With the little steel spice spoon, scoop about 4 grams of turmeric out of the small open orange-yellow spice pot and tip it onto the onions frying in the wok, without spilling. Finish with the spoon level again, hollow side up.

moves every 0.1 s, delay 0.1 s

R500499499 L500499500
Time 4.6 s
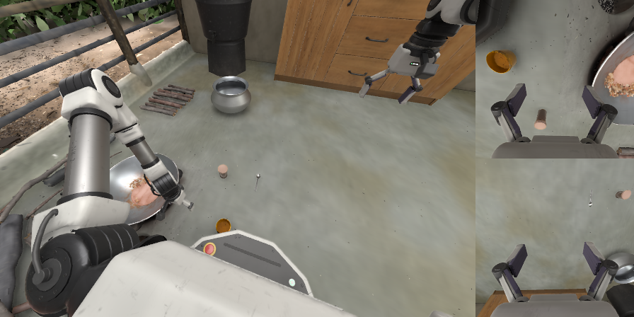C553 R609566358500600500405500532096e584511283 L435676317500600500405500532096e410551340

L500500501
L501502506501499500500
L502507515502498500500
L504513527503498500500
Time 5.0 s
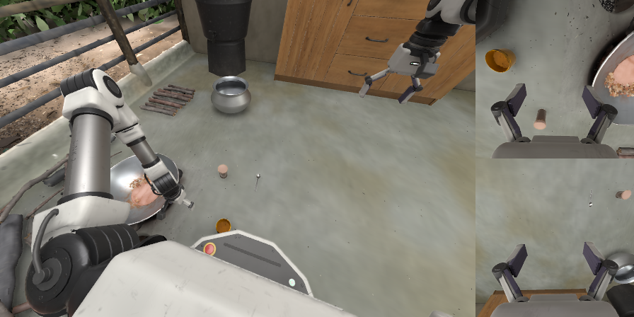C553 R609566358500600500405500532096e584511283 L435677318500600500405500532096e411551341

L507518539503497500500
L512522548504497499500
L518524557504497499500
L527526562504498498500
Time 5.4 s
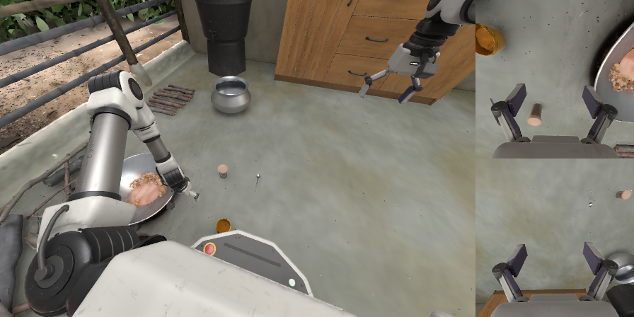C553 R609566358500600500405500532096e584511283 L438685333500600504404499528096e422553344

L538526564503498498500
L550525562502499497500
L562523558
L573520552500501498500
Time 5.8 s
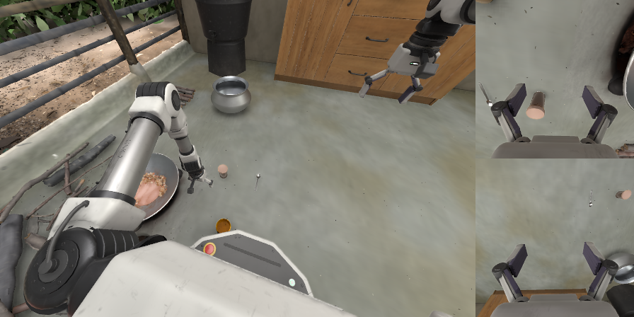C553 R609566358500600500405500532096e583511283 L454695357502600507403501526096e445561348

L582517541499501499500
L588512532499502500500
L593510520499502500500
L593508508499501500500
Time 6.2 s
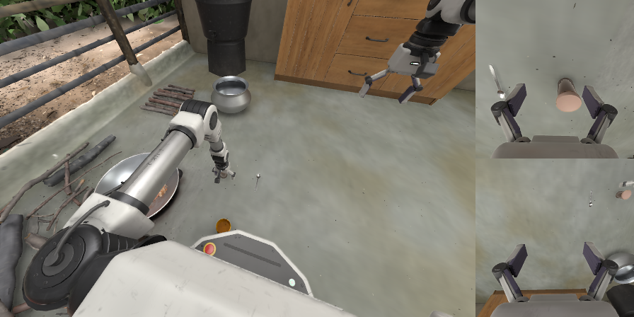C553 R609566358500600500405500532096e583511283 L480701371503600505404501527096e471572344

L587504498
L578501492500500500500
L566498489501500500500
L552497489
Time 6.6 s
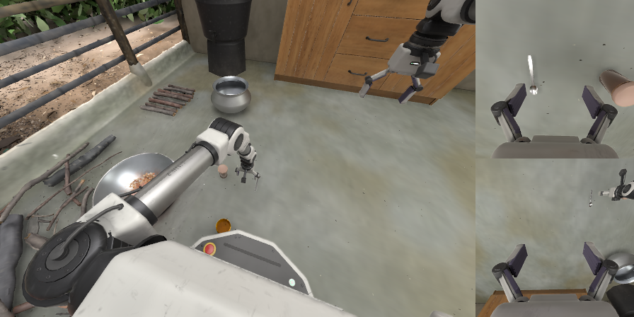C552 R613566360500600500405500532096e588511285 L520704373501600503404500527096e494583336

L536498491
L520498495
hold
hold
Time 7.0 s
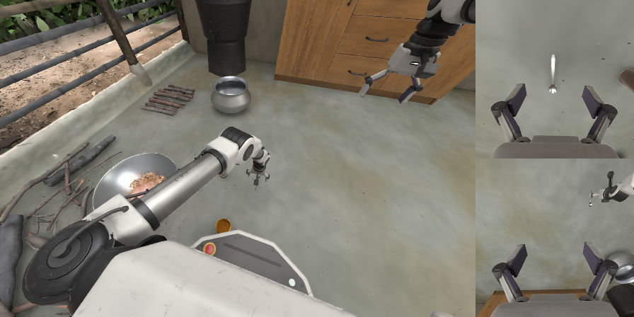C553 R609566358500600500405500532096e583511283 L528703368501600504404500527096e498586328

hold
hold
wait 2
L499498499
hold
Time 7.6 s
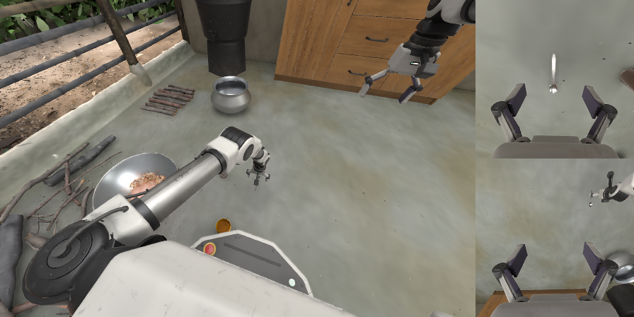C553 R609566358500600500405500532096e583511283 L529703368501600504404500528096e498586328

hold
hold
R499501499 L500501500
R499507499e501511502 L500507500e499512500
R500515499e501519502 L500515500e499520500
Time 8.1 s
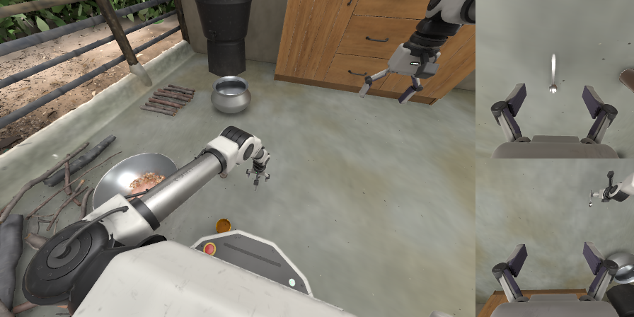C553 R609566358500600500405500532096e583511283 L529703368501600504404500528096e498586328

R500521499e501526502 L499521499e500525500
R500520499e501525502 L500520500e500523500
R499513499e501519502 L500513500e500518500
L500505500
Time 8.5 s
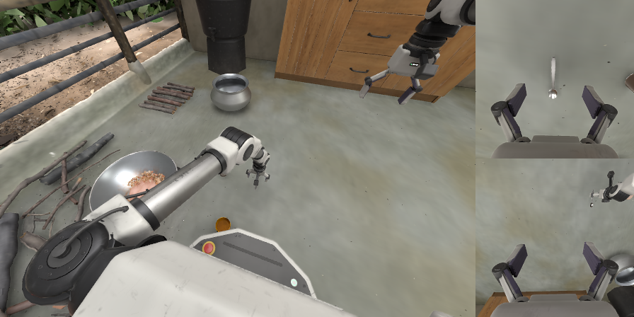C553 R610572359500600500405500532096e585516284 L530708369501600504404500527096e499591329

hold
hold
hold
hold
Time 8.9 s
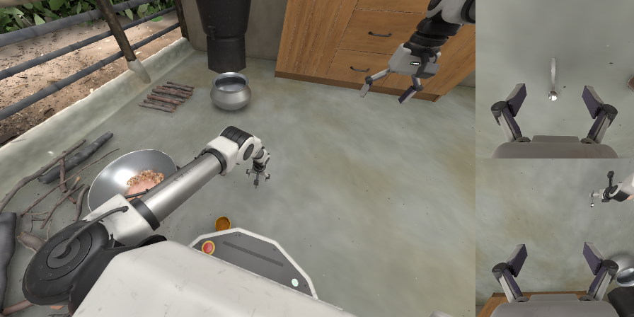C553 R614569360500600500405500532096e588514285 L533706370501600504404500528096e503589330

L500504500500499500460
L500509500500499500460
L501518500500500500460
L502523501500500500460
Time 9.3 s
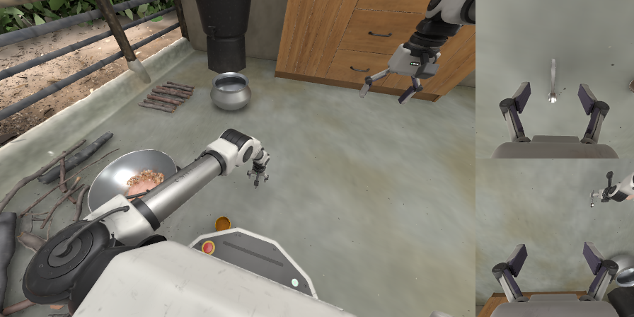C553 R614570360500600500405500532096e588514285 L534709370501600504404500527073e502591330

L501526500500500500463
L501525500
L500520500
L500516500
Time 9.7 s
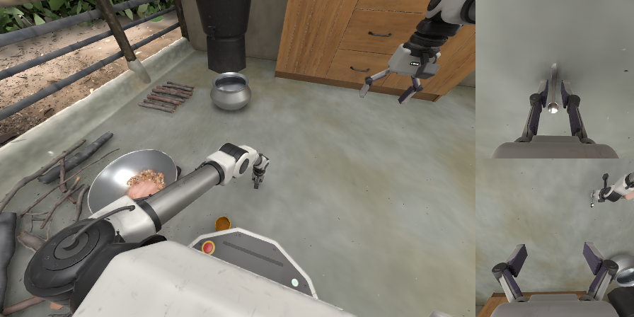C553 R614570360500600500405500532096e588514285 L534717370501600503404500527024e500604328

L500509500
L500506499
hold
hold
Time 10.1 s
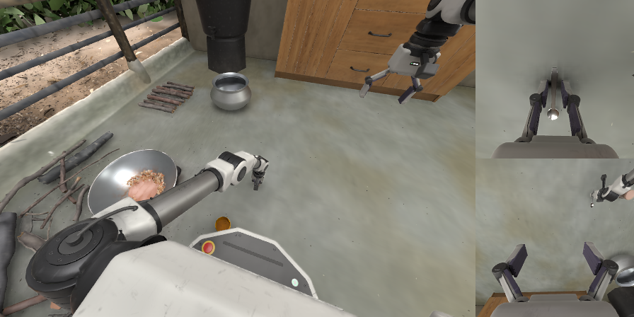C553 R614570360500600500405500532096e588514285 L534722371501600503404500527024e498612325

hold
L499502500501500500490
L499502500501500500490
L499502500501500500490
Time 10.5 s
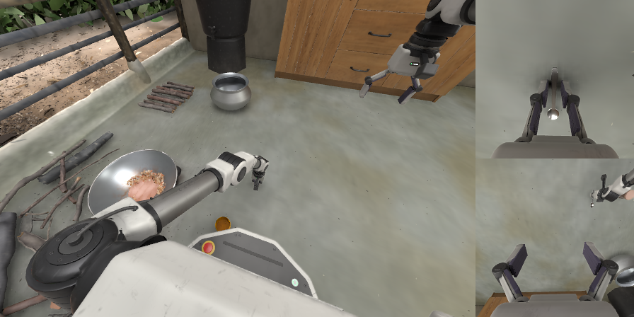C553 R614570360500600500405500532096e588515286 L535722371501600503404500527017e498613325

L499502499501500500493
hold
hold
L498502499500500500500
L498502499500500500497
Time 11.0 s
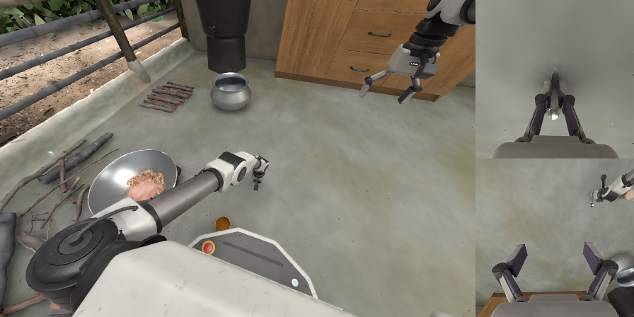C553 R614570360500600500405500532096e588515286 L535722371501600504404500527010e498612325

L498502499500500500497
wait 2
L498499499
L498495499
L498489497499498499500
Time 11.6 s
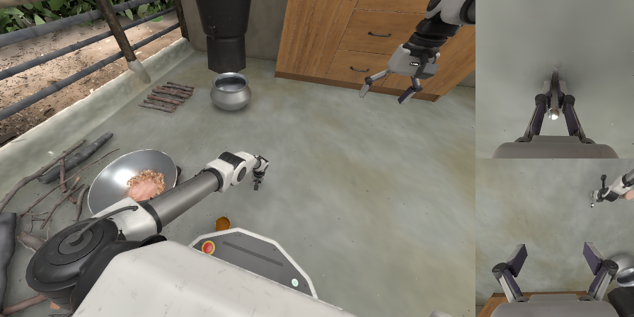C553 R614570360500600500405500532096e588515286 L534722371501600504404500527010e498612325

L497481493497496498500
L493475485493491495500
L487472476489486493500
L482471466484480490500
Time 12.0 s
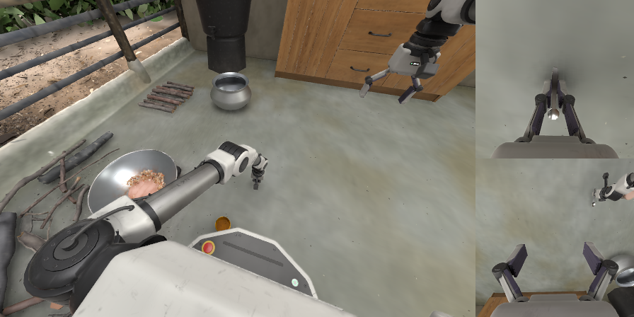C553 R614570360500600500405500532096e588514285 L533716368504600500402504522010e500601329

L478471459480476488500
L476471455477473486500
L477471455477473485500
L477471453477472484500
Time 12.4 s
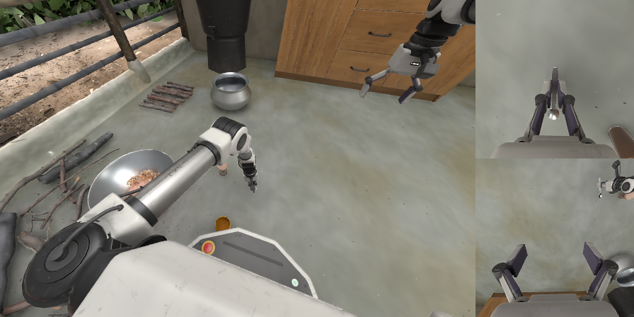C553 R614570360500600500405500532096e588514285 L525706354521596481402519490010e496582336

L477471453477472484500
L476471454476472485500
L477471455476472485500
L477471455476472484500
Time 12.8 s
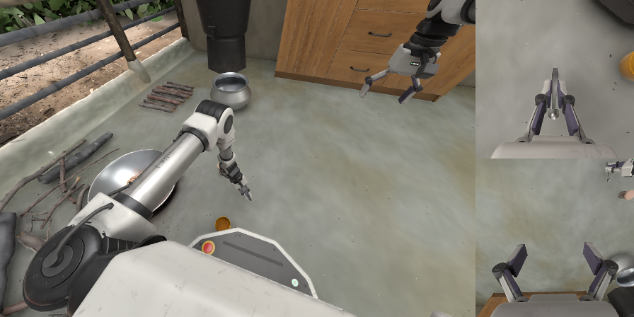C553 R614570360500600500405500532096e588514285 L518697339545584469416528454010e486573342

L477471455477472484500
L476471456477472485500
L476471457477472485500
L476475460479474486500
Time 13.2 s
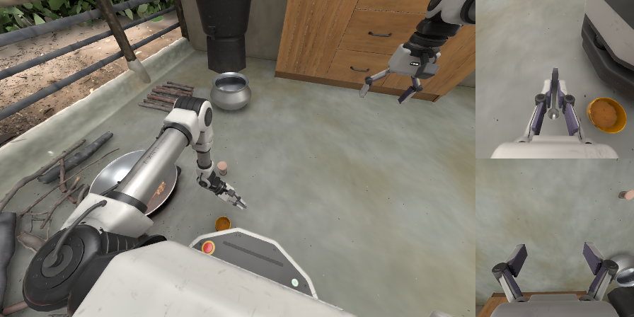C553 R614570360500600500405500532096e588514285 L508685320573561469448521417010e470574348

L478482464481477487500
L481491473485483490500
L484498481489488492500
L489504490494493495500
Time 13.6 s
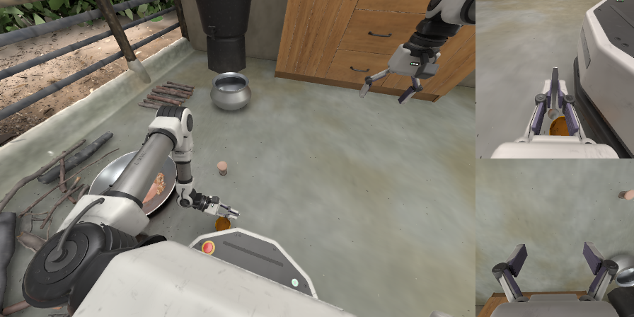C553 R614570360500600500405500532096e588514285 L500678307588543481476506403010e454584350

L493506496
L497505499
hold
hold
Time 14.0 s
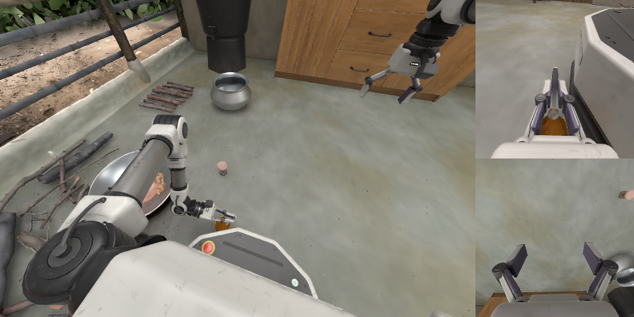C553 R614570360500600500405500532096e588514285 L496679304592536486485500401010e449591349

hold
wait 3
L501500501
hold
hold
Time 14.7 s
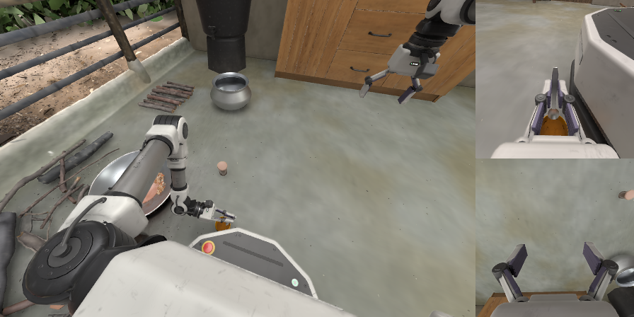C553 R614570360500600500405500532096e588515285 L496680304592536486485500401010e449591349

hold
L499503499
L498508499500500499500
L497517500500500498500
L497523500500500497500
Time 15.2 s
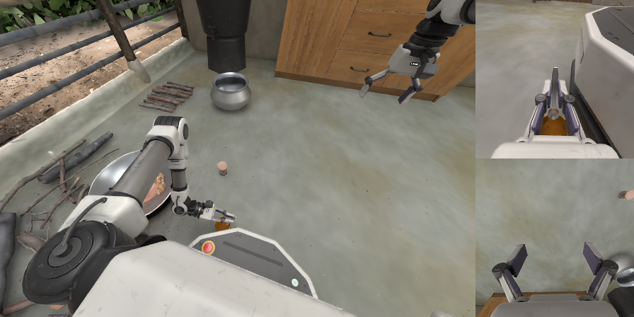C553 R614570360500600500405500532096e588514285 L496681304592536486485500401010e450592349

L496527501500500497500
L496526500500500498500
L496524501
L497520500
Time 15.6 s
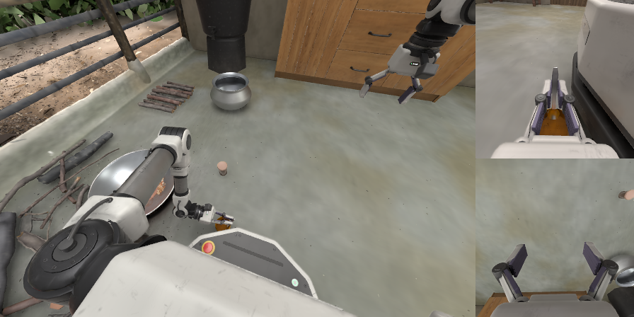C553 R614570360500600500405500532096e588514285 L495691304593532485484500401010e450602346

L497517500
L497515500500499502500
L498513500501500506500
L499511500502500511500
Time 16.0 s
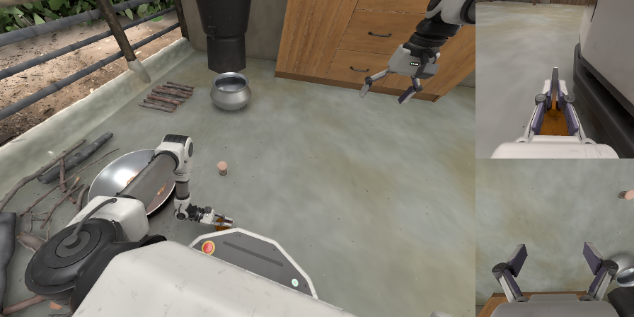C553 R614570360500600500405500532096e588514285 L494698305593533485484500401010e451608344

L501508500503500516500
L501506500503500519500
L502505500503500521500
L502504500503500521500
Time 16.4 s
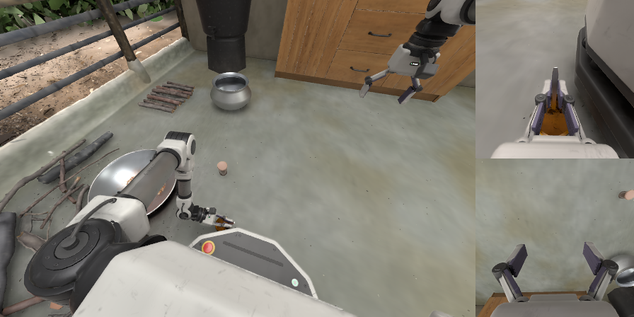C553 R614570360500600500405500532096e588515285 L494701304588546486485500401010e454604345

L504503499503500521500
L505501499503500521500
L507498499503500520500
L509495499503500520500
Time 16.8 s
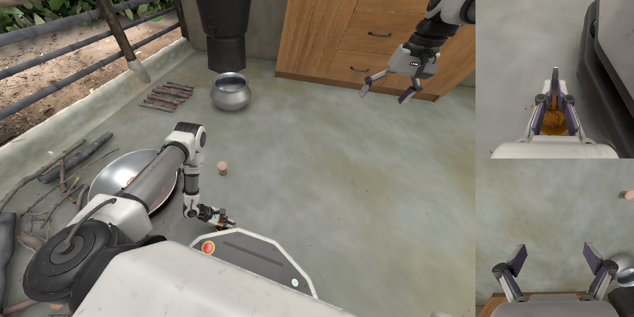C553 R614570360500600500405500532096e588515285 L495703304569571489485500401010e466595346

L510494498503500518500
L510493498503500516500
L508492499503500514500
L507491499502500512500
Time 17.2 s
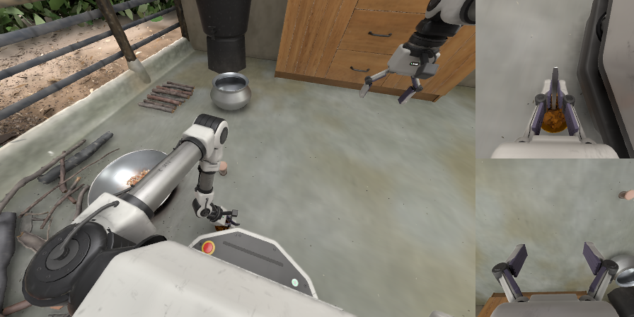C553 R614570360500600500405500532096e588515285 L498702304552585492485500401010e486585341

L507490499502500510500
L506489499501500508500
L505491499501500506500
L503493499
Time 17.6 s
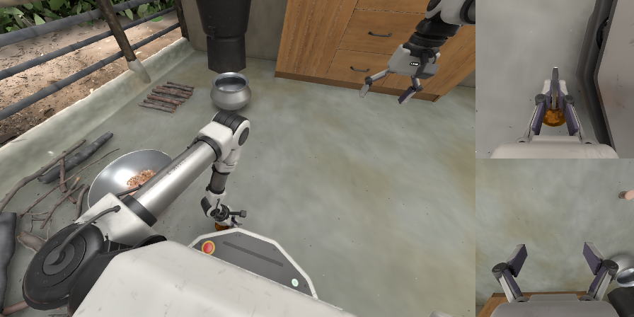C553 R614570360500600500405500532096e588515285 L501698303537593494485500401010e500577334

L501497499500500502500
hold
hold
hold
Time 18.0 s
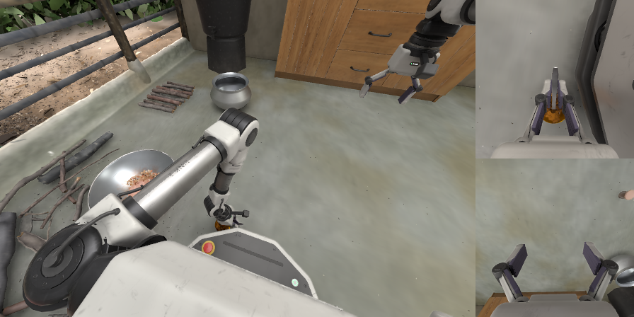C553 R614570360500600500405500532096e588515285 L501696303534594494485500401010e504574331

hold
L500499500
hold
hold
L501499500499501501500
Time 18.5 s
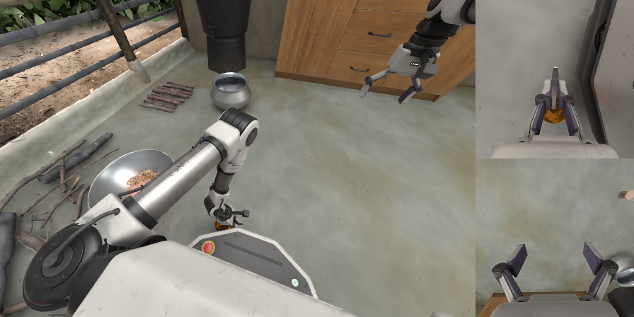C553 R614570360500600500405500532096e588514285 L501696303534594494485500401010e504574331

L501498501497501503500
L502497503495501505500
L501496507494502506500
L500494514494504508500
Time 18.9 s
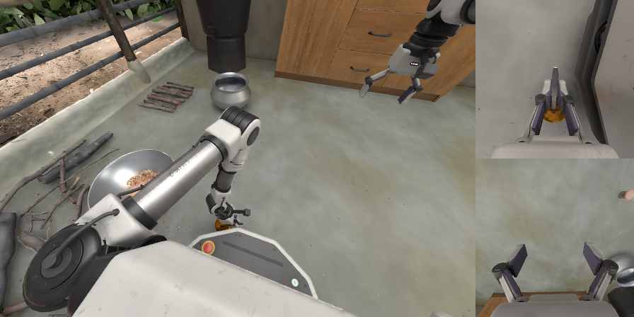C553 R614570360500600500405500532096e588514285 L502696304531595491484496401010e505572330

L498492522495507509500
L496491529497509509500
L493490535498512508500
L490489540500514507500
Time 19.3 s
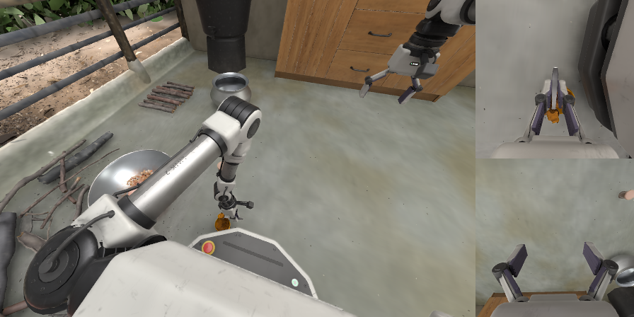C553 R614570360500600500405500532096e588514285 L501693311519596482477487404010e504564330

L487489540501516506500
L484491537501517505500
L481494533501518504500
L477497531501520504500
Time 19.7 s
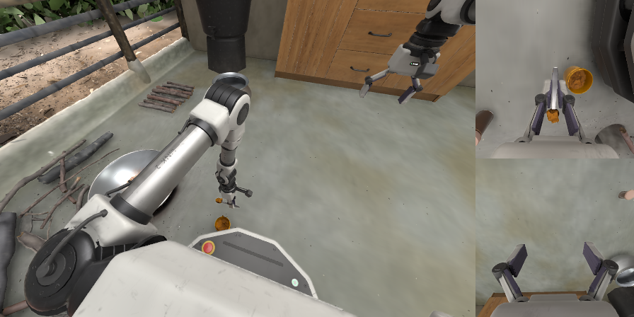C553 R614570360500600500405500532096e588514285 L497689326508598480460484410010e497558335

L473498528502522503500
L469499526502524502500
L465500523501525501500
L460500521501526500500
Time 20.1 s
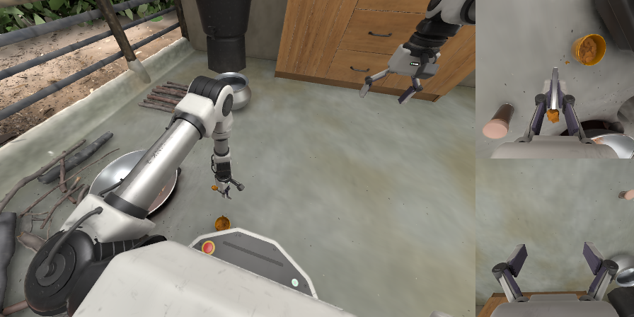C553 R614570360500600500405500532096e588514285 L489689337500598481441485421010e486557340

L456499519501527499500
L451499517502529497500
L447500515503530496500
L444501513504531496500
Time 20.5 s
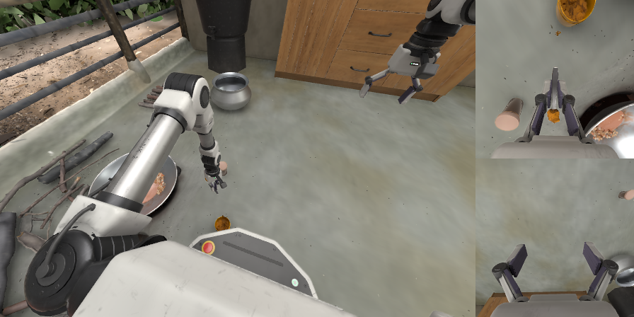C553 R614570360500600500405500532096e588514285 L472688347496599484415488449010e470557346

L442501512504531496500
L439502511505532497500
L437503510505532497500
L437503510505532498500
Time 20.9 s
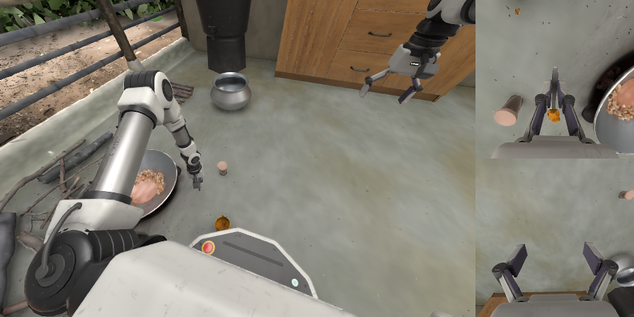C553 R614570360500600500405500532096e588514285 L450689352498600491401497486010e443557349

L436503510504532499500
L436503509503532499500
L435503509503531500500
L436504510502531500500
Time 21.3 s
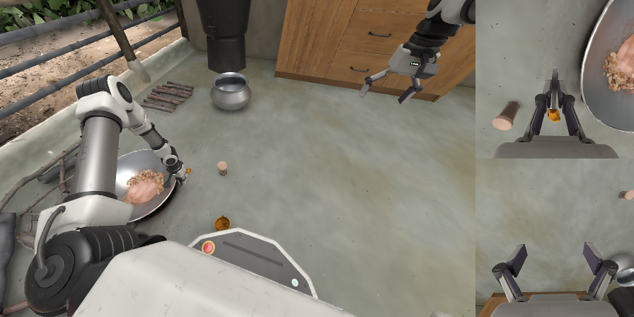C553 R614570360500600500405500532096e588514285 L427690356500600497404501527010e416559344

L436506510501531501500
L439509510500531501500
L440513511500531501500
L441516512500532501500
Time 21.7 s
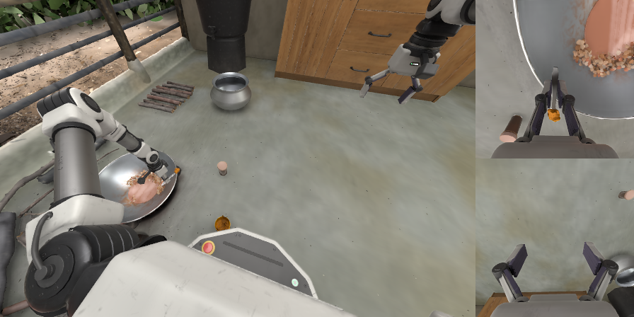C554 R608568355500600500405500532096e583513280 L398691355501600500422501562010e392562330

L442518512500532502500
L443519512499532503500
L446519513499532504500
L450517514498532506500
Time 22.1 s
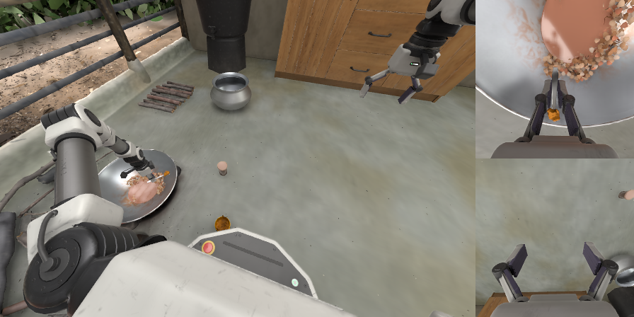C554 R609568355500600500405500532096e583513280 L375697361499600500453500588010e389572328

L456513514497530509500
L465507512497526514500
L474502509497521518500
L484496506496516522500
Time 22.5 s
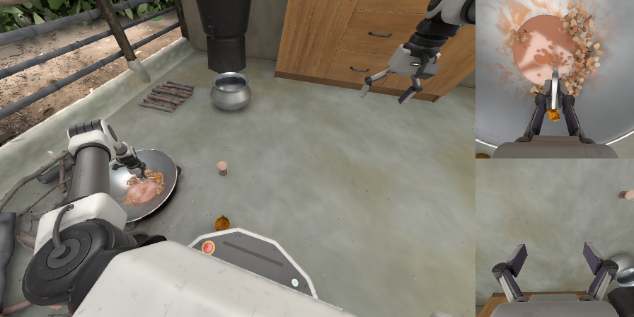C554 R609568355500600500405500532096e583512280 L358703366488599498489500599010e392585330

L493492504497511524500
L502489502498506525500
L507488500499503525500
L511486500499501527500
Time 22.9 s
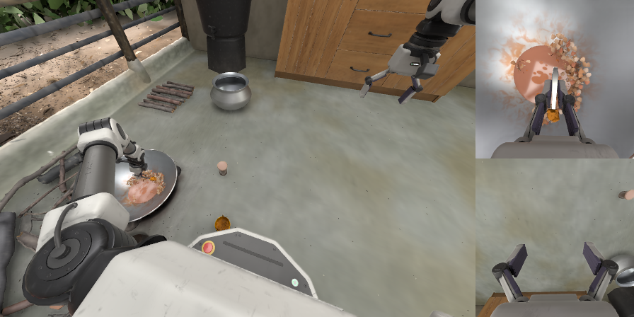C554 R609568355500600500405500532096e583513280 L353701368460592499505503600010e398584333

L513485500499501529500
L515485500499500530500
L517485500499500531500
L519483499499500532500
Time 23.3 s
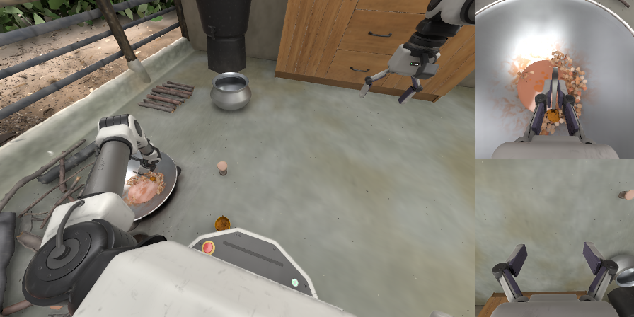C554 R609568355500600500405500532096e583513280 L357696369434575499505506600010e410585338

L521480499499500532500
L522476499499500533500
L523472498499499534500
L523469498499499535500
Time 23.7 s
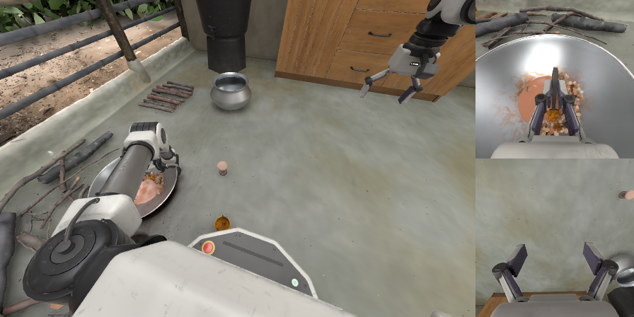C554 R608568355500600500405500532096e583512280 L365689369408539499502507600010e426595341

L524466498498499536500
L523466499497500535500
L523467499496500535500
L521469501493500533500
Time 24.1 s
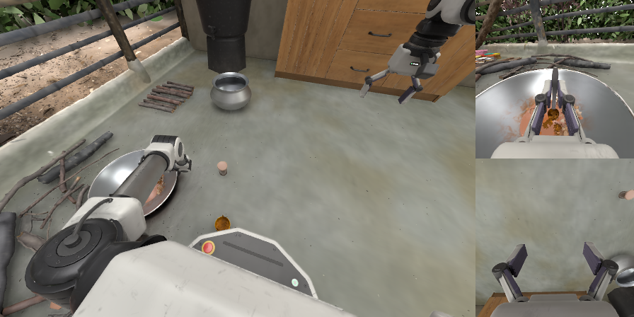C553 R614570360500600500405500532096e588514285 L378680375400500499499508600010e442610343

L520471502490500531500
L516474503489500527500
L513478503489500522500
L508484502490500516500
